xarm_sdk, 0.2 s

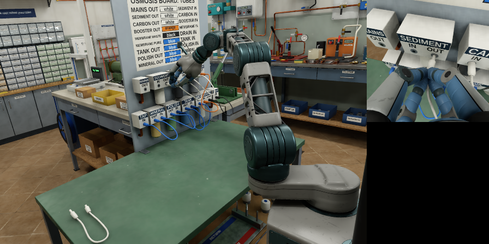R 734 -88 306, 75 17 -64, -29 -79 -55, 3, tips 0 -9 159, 9 0 160, 0 12 159, -11 0 161. Base. Camera -109 712 538, 67 -66 -34, -72 -69 -8
arm.set_servo_cartesian([734.5, -87.8, 306.0, -139.5, -32.8, -45.2])
arm.set_gripper_position(14)
arm.move_thumb(0.0, -9.5, 159.4)
arm.move_index(8.9, 0.0, 160.3)
arm.move_middle(0.0, 12.2, 158.9)
arm.move_ring(-11.1, 0.0, 160.8)
base.move(0.0, 0.0, 0.0)

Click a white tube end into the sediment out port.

arm.set_servo_cartesian([737.7, -88.2, 305.9, -139.5, -32.8, -45.2])
arm.set_gripper_position(0)
arm.move_thumb(0.0, 3.5, 152.4)
arm.move_index(-10.1, 0.0, 149.3)
arm.move_middle(0.0, -5.7, 149.4)
arm.move_ring(9.9, 0.0, 148.8)
base.move(0.1, 0.0, 0.0)
